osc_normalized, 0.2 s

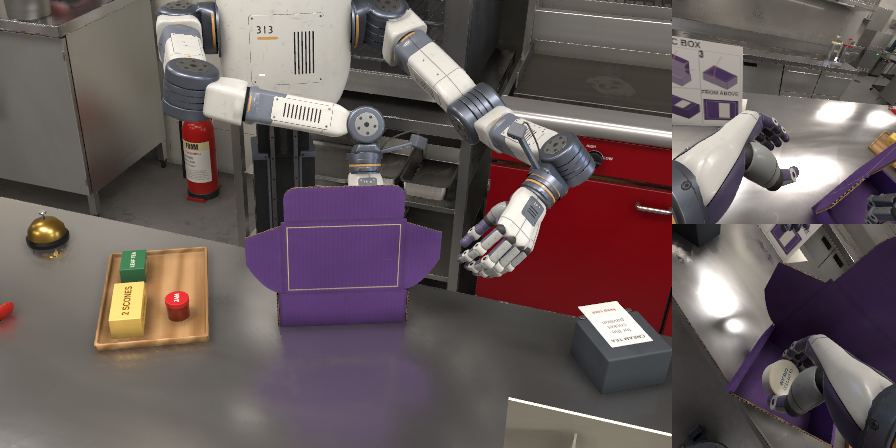R 539 120 114, -17 1 -99, 98 -7 -17, 49, tips 15 14 125, 21 78 126, 4 77 126, -12 70 122, -27 73 110. L 736 239 213, -20 -69 -69, -96 28 0, 40, tips 15 -19 124, 21 -74 125, 3 -74 125, -12 -75 122, -27 -77 110. Camera 1788 -132 921, -85 12 -52, 14 99 1

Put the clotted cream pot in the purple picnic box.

[0.020, 0.002, -0.158, 0.000, 0.000, 0.000, 0.29, 0.000, 0.000, 0.000, 0.000, 0.000, 0.000, 0.000, 0.000, 0.000, 0.000, 0.000, 0.000, 0.000, 0.000, 0.000, 0.000, 0.000, 0.000, 0.000, 0.000, 0.000, 0.16, 0.000, 0.000, 0.000, 0.000, 0.000, 0.000, 0.000, 0.000, 0.000, 0.000, 0.000, 0.000, 0.000, 0.000, 0.000]
